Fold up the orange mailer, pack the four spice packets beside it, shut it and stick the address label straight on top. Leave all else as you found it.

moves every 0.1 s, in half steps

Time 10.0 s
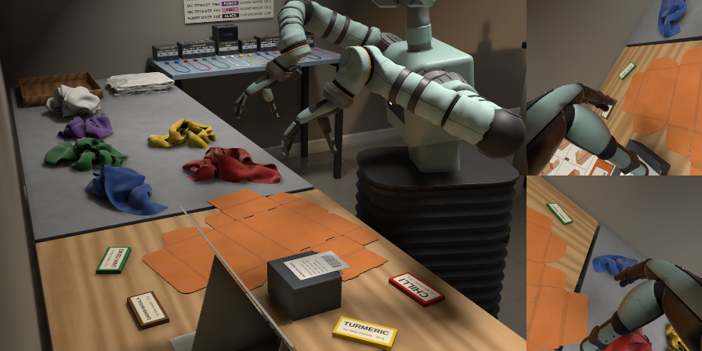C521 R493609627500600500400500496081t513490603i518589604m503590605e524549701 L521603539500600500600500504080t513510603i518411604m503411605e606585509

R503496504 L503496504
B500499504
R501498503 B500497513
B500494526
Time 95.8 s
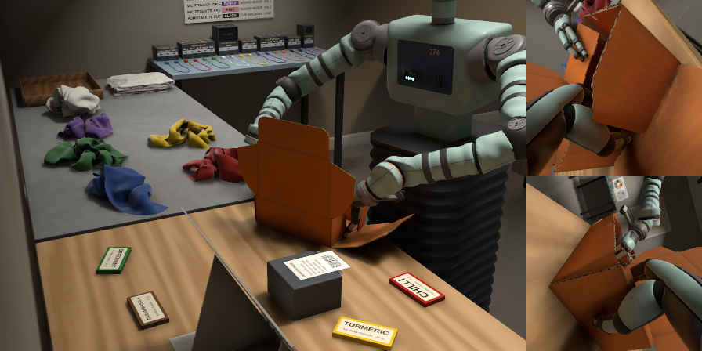C521 R508663617492585448567466434053t513517604i517584606m503580605e517614721 L542670576473594478575506434000t515475604i517465603m504466602e634601549

R499510502506500505500t500501500 Lt504475490
R499512502506500505500t500502500m500497500
R498514504507500508500
R499516502509500509500
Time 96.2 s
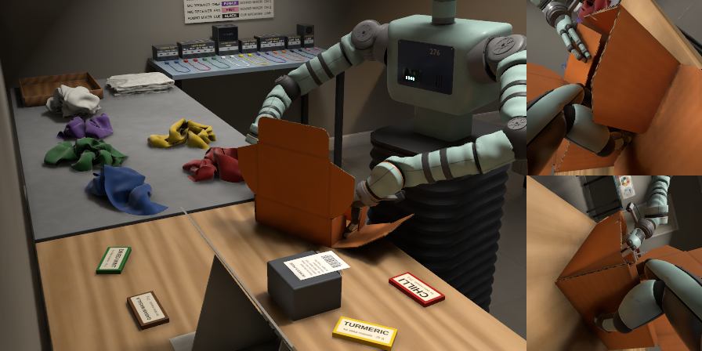C521 R508664618488586451568471433052t514518604i517585606m502581604e516613720 L542670576473594478575506434000t514475604i517465603m504466602e634601549

R499520502511500510500
R498522504513500510500e488484488
R498522504513500510500
R498524504513500510500m502493501
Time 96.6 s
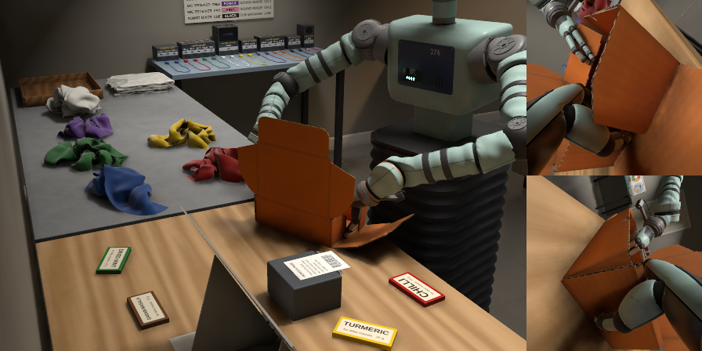C521 R508666618483588455569478431056t514519604i516589604m501585604e514610719 L542670576473594478575506434000t514475604i517465603m504466602e634601549

R496520505
hold
hold
R495514506504500502500
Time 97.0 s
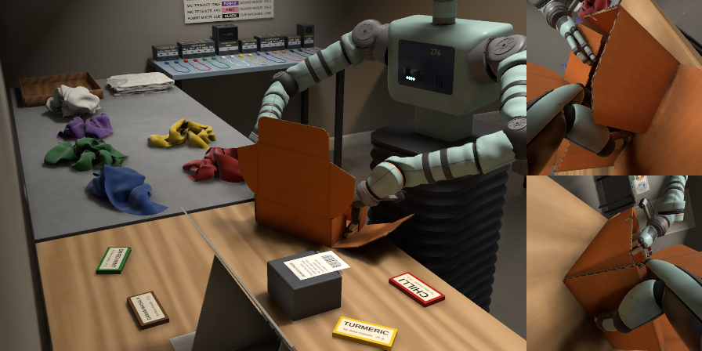C521 R508666617483588456570480431056t513518604i516589604m501586603e514609718 L542670576473594479575506434000t514475604i517465603m504466602e634601549

R493510506503500499500
R492508507501502498500
R494506508501502498500
R494502508499500497500
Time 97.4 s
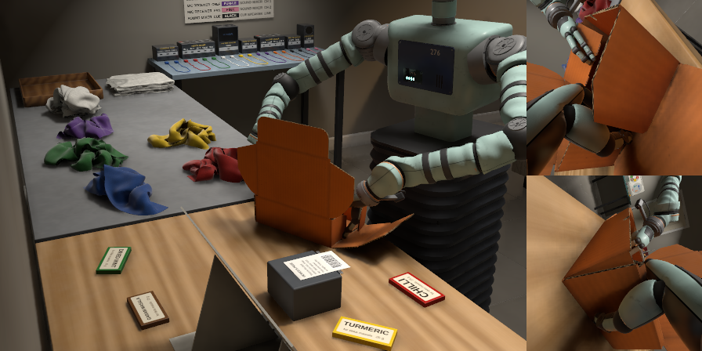C521 R508666618485588454569476432056t513518604i517589604m502586604e515611719 L542670576473594479575506434000t514475604i517465603m504466602e634601549

R495502506499500497500
R495502506499500497500
R497502505497500496500
R497502505i500493502
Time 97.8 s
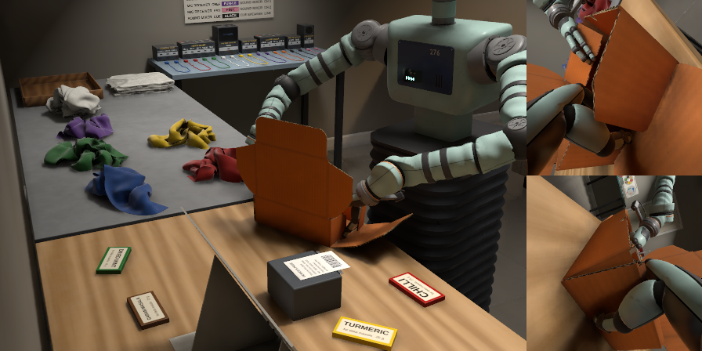C521 R508666618488587452568472432055t513518604i517588605m503584605e516612719 L542669576473594479575506434000t514475603i517465603m504466603e634601549

hold
hold
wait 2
R498508504506500505500
R499514502511500510500
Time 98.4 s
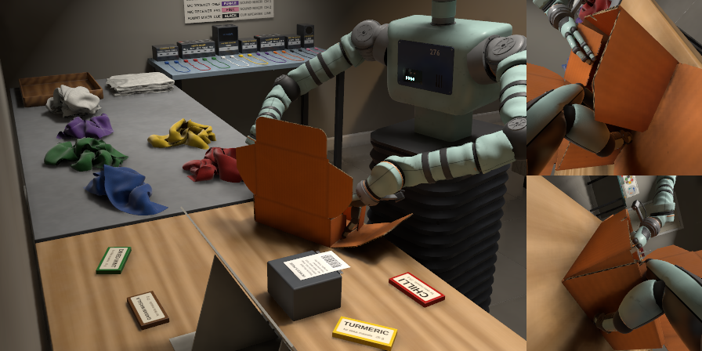C521 R507666618487587453568474432055t513518604i517588605m502584604e515612719 L542669576473594479575506434000t514475603i517465603m504466603e634601549

R499516502512500512500
R500516504512500512500m501493501
R498514504508500506500 Lt504476490i498513492m501511491
R496512505503500499500
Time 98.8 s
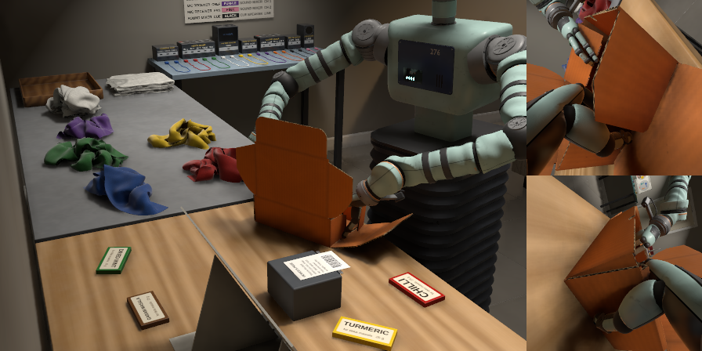C521 R508667618482588457570481431055t513518604i516587605m501585604e514609718 L542669576473594479575506434000t514475603i517465603m504466603e634601549

R496508505501500498500i501493502
R496504505499500497500
R496500505497500496500m502492501
R496496505497500496500
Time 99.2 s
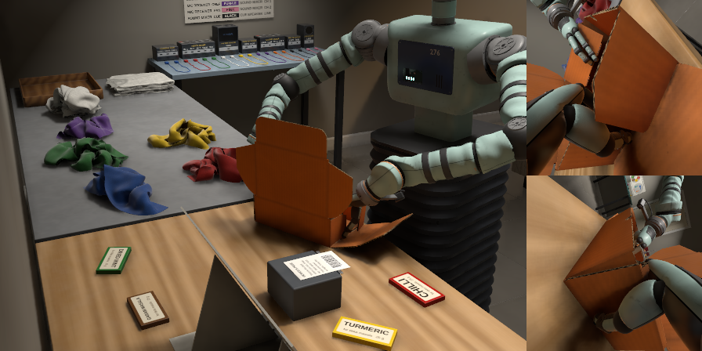C521 R508667618485588454569477432055t513518604i517587605m502585604e515611719 L542669576473594479575506434000t514475603i517466603m504466602e634601549

R497496505497500496500
R497496505495502496500
Rt500503499
Rt500505499i499493502
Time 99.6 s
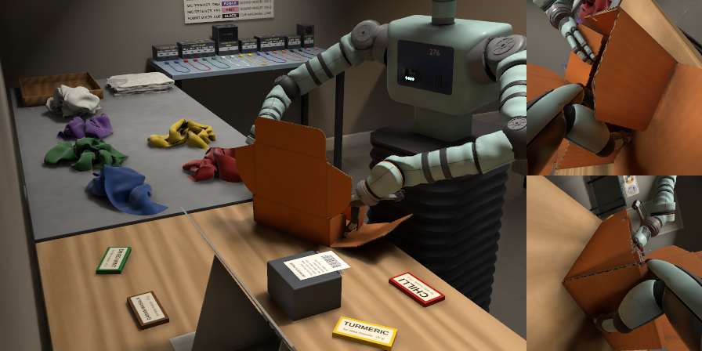C521 R507666618487587452568473432055t513517605i518586605m503583605e516613720 L542669576473594479575506434000t514475603i517466603m504466602e634601549

Rt501506499i499492502m500493501
Rt501506499m500492501
Rt501507498i499491501m500492500
Rt501508498i499491502
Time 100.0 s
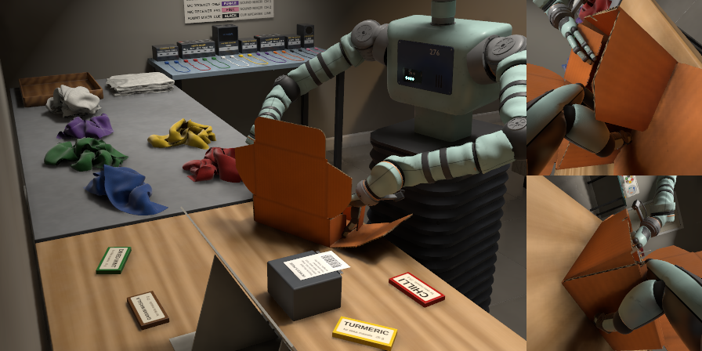C521 R507666618487587452568473432053t513518604i518585606m503582605e516612720 L542669576473594479575506434000t514475603i517466603m504466602e634601549

Rt502509498i499491502m500492500
Rt502510498i500490502m500492500
Rt502512498i500488502m500490500
R499504502505500504500t502513497i500487501
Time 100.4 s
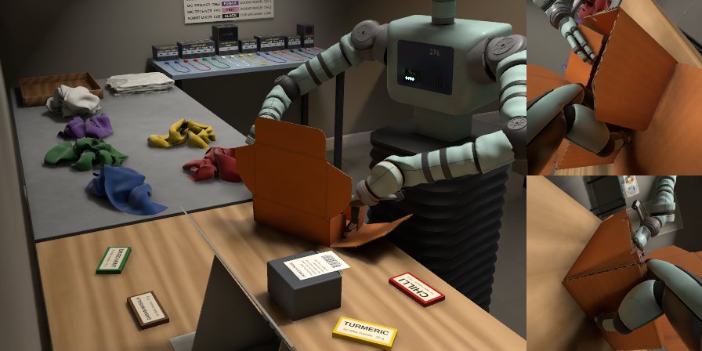C521 R507666618487587452568473432051t514519604i518584606m503581605e516613720 L542669576473594479575506434000t514475603i517466603m504466602e634601549

R501512503509500509500t502515496i499487501m500489499
R502514501513500510500t502515496i499486501e486480487
R502514501513500510500t503516496i500485502e487478485
R499514502506500505500t504517496e495492491
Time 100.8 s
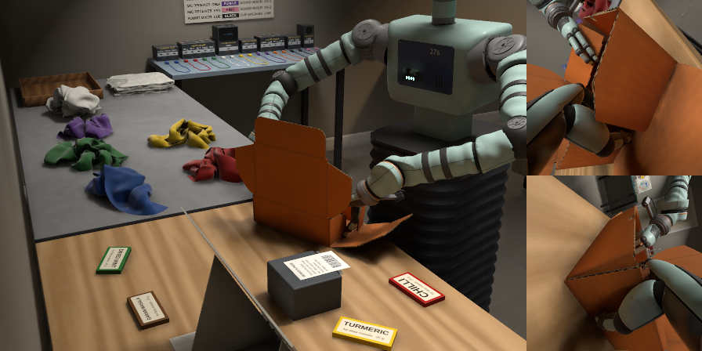C521 R507667618481589457570481431049t513520604i516583605m501581604e513609718 L542669576473594478575506434000t513475603i517466603m504466602e634601549

R499512502503500499500t504518495i501485502m502489501
R498506504499500497500t502519495i501483502m502487501
R498502504497500496500
R498500504498500495500t502521493i500481501
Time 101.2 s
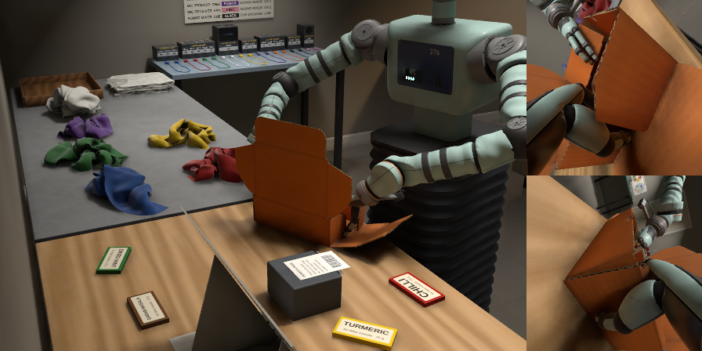C521 R507667618484588455569477432049t513520604i518583606m502580605e514610719 L542669576473594479575506434000t514475603i517466603m504466602e634601549

R498496504498500495500
R498494504495502496500t503523492i499480501m501487499
R498494504495502496500
Rt503525491i499479501m501486499
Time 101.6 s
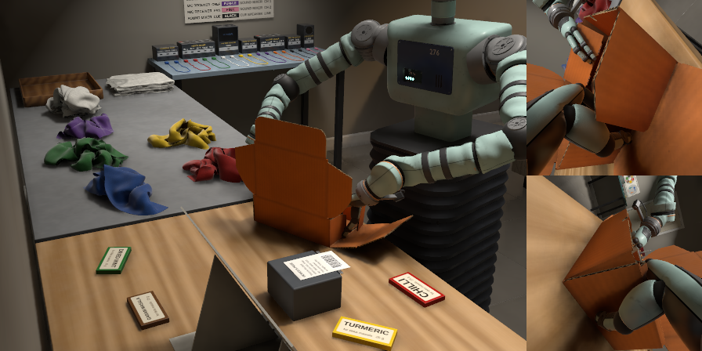C521 R507666618487587453568473432048t513520604i517582606m503580605e515611720 L542669576473594478575506434000t514475603i517466602m504466602e634601549

hold
Rt503528489i499475499m501483498
Rt504529488i499474499m500482498
hold
Rt504531487i499474499
Rt505532486
Rt505533486i500473499m501483498
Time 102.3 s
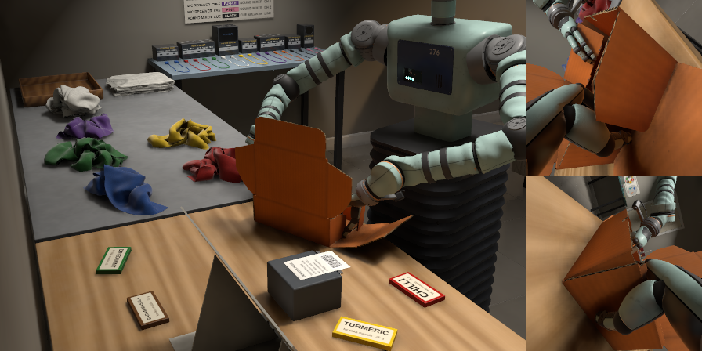C521 R507666618487587453568473432046t513521604i517580605m503578605e515611720 L542669576473594479575506434000t514475603i517466602m504466602e634601549

Rt505534485m501482498
R502504501505500504500
R502512501509500509500
R502516501511500510500
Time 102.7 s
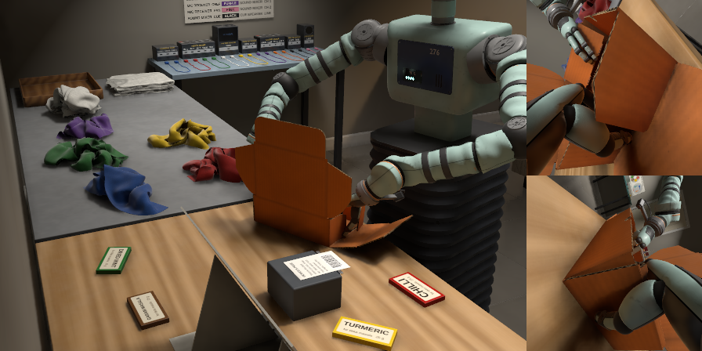C521 R507667618485588455569477432046t513521604i517580605m503578605e514610719 L542669576473594478575506434000t514475603i517466602m504466602e634601549

R502518501511500510500
R500516500t504533485i500472499
R499514502504502502500
R499510502501502498500
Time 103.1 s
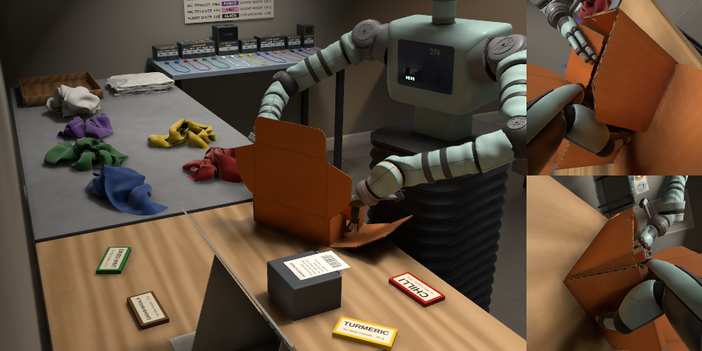C521 R507667618482588456570479431046t513520604i516580605m502578605e514609719 L542669576473594479575506434000t513475603i517466602m504466602e634601549

R497506501501500498500
R497500501499500497500
R499496502499502497500
R499494502497502496500
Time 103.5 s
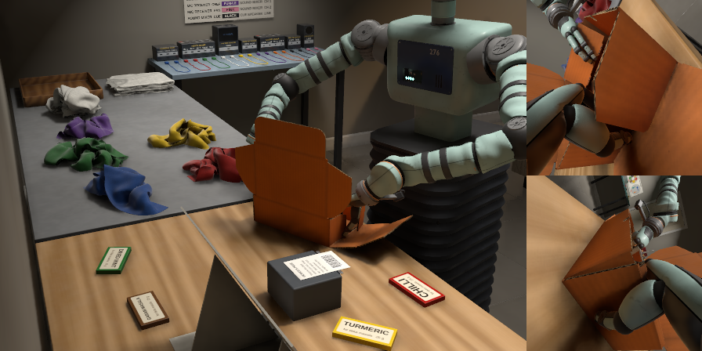C521 R507666618486587453569475432045t513521604i517579606m503577605e515611719 L542669576473594479575506434000t514475603i517466602m504466602e634601549

R499494502497500496500
R499496502499500497500
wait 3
Lt505476491i498513492m502512491
hold
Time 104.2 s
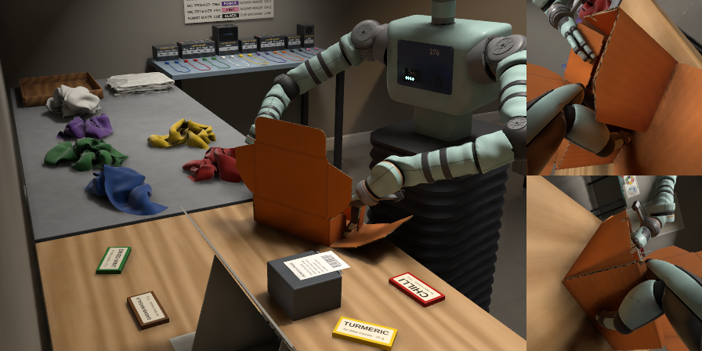C521 R507666618488587453569473432045t513521604i518579606m503577605e515612719 L542669576473594479575506434000t514475603i517466602m504466602e634601549

hold
R502504501505502504500
R502512501509502509500
R502514501510500511500
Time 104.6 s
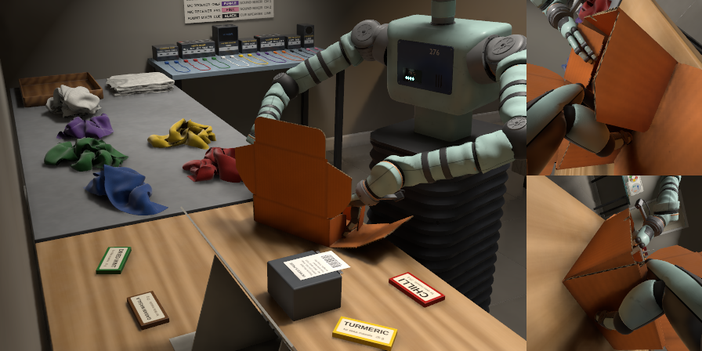C521 R507667618485588455569477431045t513521604i517579606m503577605e514610719 L542669576473594478575506434000t514475604i517466602m504466602e634601549

R503518499511500510500 Lm502511492
R500516500
R499514502504500502500
R499510502501500498500
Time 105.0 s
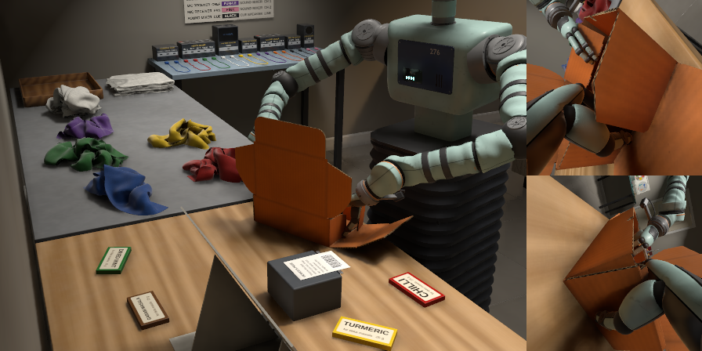C521 R507667618483588456570480431045t513521604i516579606m502577605e514609718 L542669576473594478575506434000t513475604i517466602m504466602e634601549

R499504502501502498500
R499500502499502497500
R499496502497500496500
R499494502497500496500
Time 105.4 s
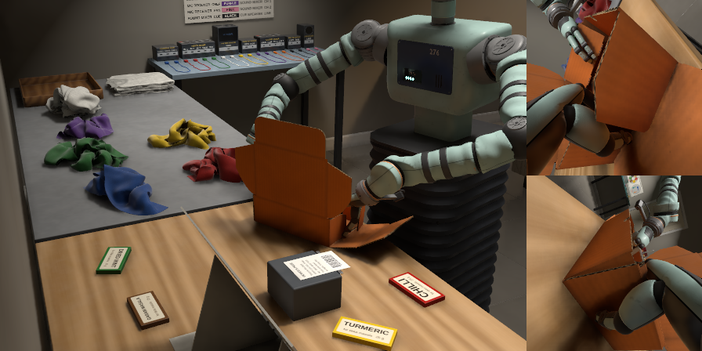C521 R507666618486587453569475432044t513521604i517579606m503577605e515611719 L542669576473594478575506434000t514475604i517466602m504466602e634601549

R499494502497502496500
hold
hold
R502496501500500500500
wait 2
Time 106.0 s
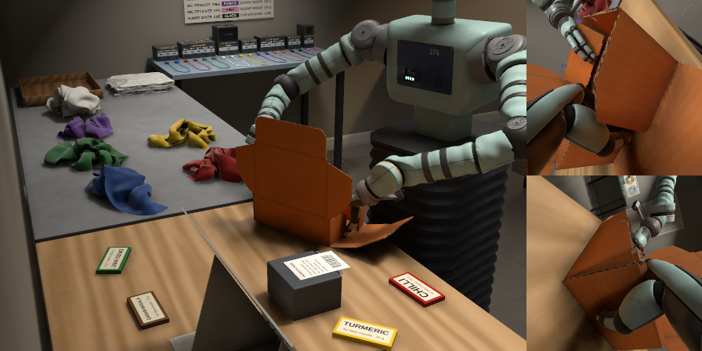C521 R507666618487587453568473432044t513521604i518579606m503577605e515612720 L542669576473594478575506434000t514475604i517466602m504466602e634601549

Rt502516495i500495501m500499500
Rt497481500i500499500m500499500
Rt496475500i500499500m500499500
Rt495472499
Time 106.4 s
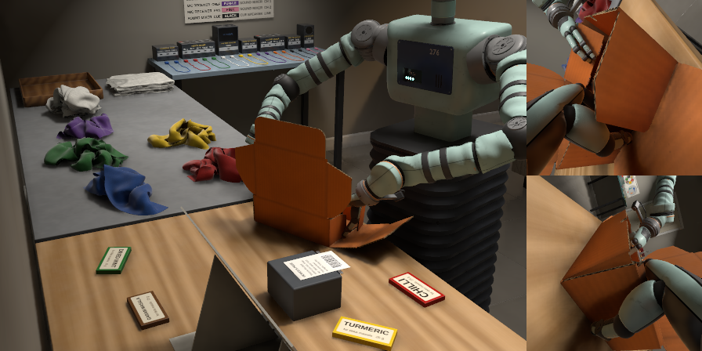C521 R507666618487587452568473432063t510504605i518581606m503579605e515612720 L542669576473594478575506434000t514475604i517466602m504466602e634601549

R499498502t496477497
Rt497482495
hold
hold
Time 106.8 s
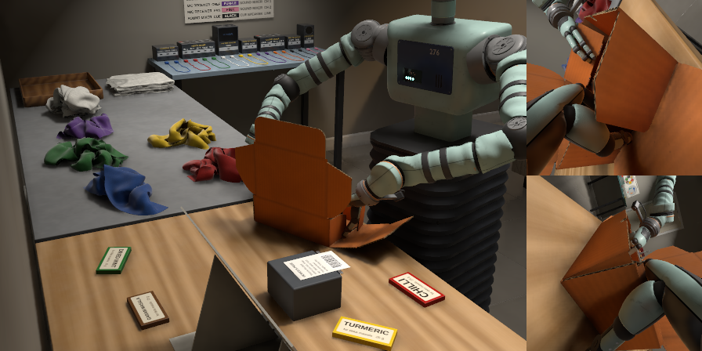C521 R507666618487587452568473432081t507484600i518581605m503579605e515612720 L542669576473594478575506434000t514475604i517466602m504466602e634601549

Rt500498499
hold
hold
R509490504504514486500e492486507 L503504499
R519484507506530474500e488476516 L503506499
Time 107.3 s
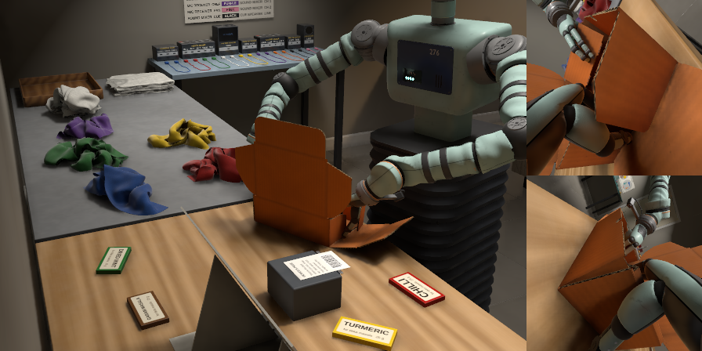C521 R508665619489588454564471429081t507482599i518580606m503579605e515610721 L542669576473594478575506434000t514475604i517466602m504466602e634601549

R523484508506536472500
R523488506506536474500
R520492505503534479500
R520494500500530485500 L501506498
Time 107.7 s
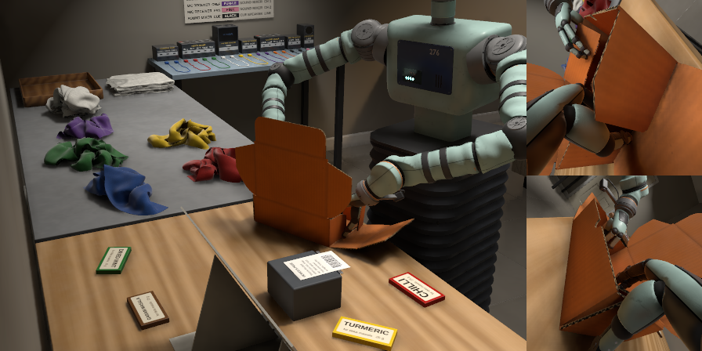C521 R513663620494591460533464413081t507482599i518579606m503578605e511603724 L542669576473594478575506434000t514475604i517466602m504466602e634601549

R525494498500528485500t504501501e459400455
R522494501499530484500t508501501e458378423
R511494505500536485500t510504502
R514492502507538485500t508507502
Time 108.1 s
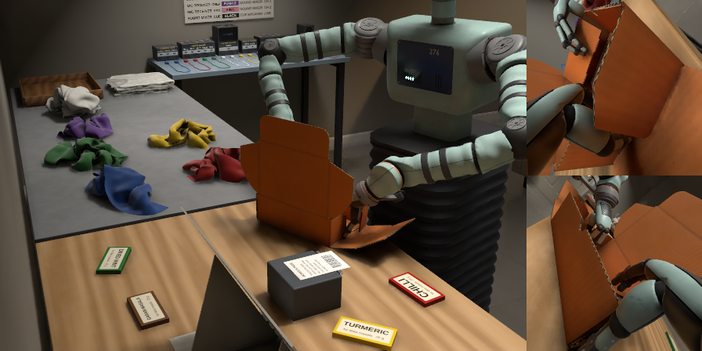C521 R517662621496591460506460409081t514484601i518579606m504578605e504582713 L542670576473594478575506434000t514476604i517466602m504466602e634601549

R517492501516540490500t505508503
R517492497525538489500t504508502e503428409
R514492493531536490500 L501504503
R513490491536534490500t498494498e525416388
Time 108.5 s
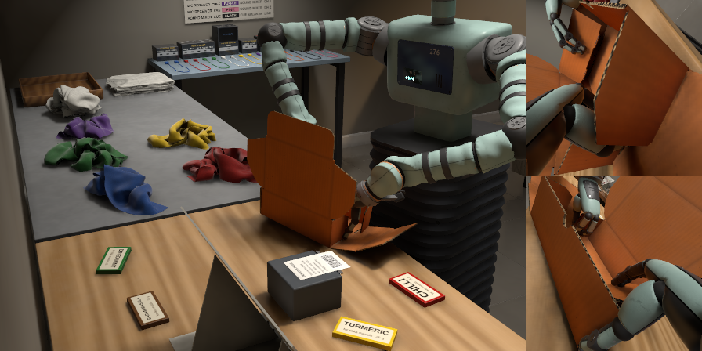C521 R520660622495597476480475405079t514491603i518579606m508586604e504568698 L542670575473594478575505434000t513478604i517467602m504467601e634601549

R517492488541532488500t495490496e562386339
R508494488533526491500t493488495e579392340
R496498485522516499500t495493495 Lt504470488i498511493m500503499
Rt498498498
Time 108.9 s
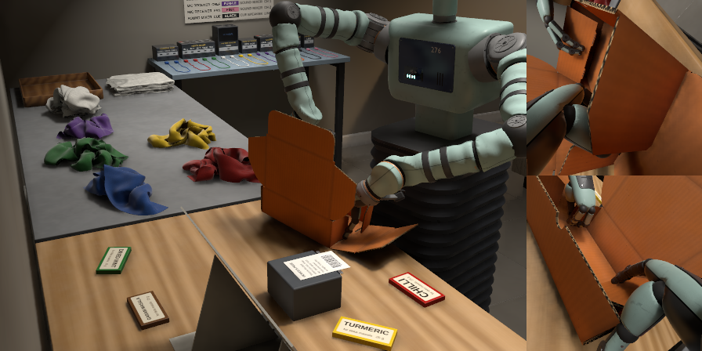C521 R521657621497599488470488406081t498478595i519580606m511589603e512551678 L542669575473594478575506434000t512478604i517468601m504468602e634600549

Rt500501499
Lt504471489m501505497
R503512495510508498500
R504516497506508496500
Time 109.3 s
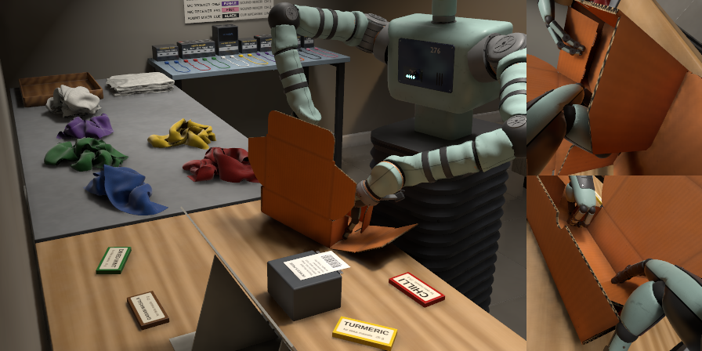C521 R521658622498599487470487405081t492475591i519580606m511590603e512552678 L542669575474594478575505434000t512478604i517468601m504468602e634601549

R502518496504508497500
R501518498504506497500
R500516500502506496500
R502516501501506498500
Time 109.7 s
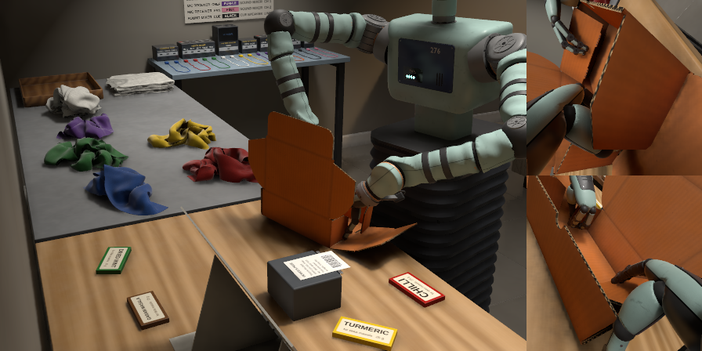C521 R520660622500598481471482406081t493479593i519580606m511589604e509557683 L542670575474594478575506434000t511478604i517468601m504468602e634601549

R502516501499506497500
R499516502499508497500
R499512502502508496500
Rt506500502 Lt505472489m501506495
